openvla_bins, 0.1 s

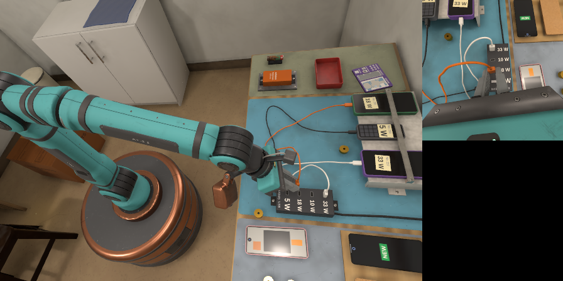R 215 113 646, 76 43 49, -5 79 -62, 15. Camera 1568, -24 -50 -84

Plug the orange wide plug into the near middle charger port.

131 131 131 133 130 130 0
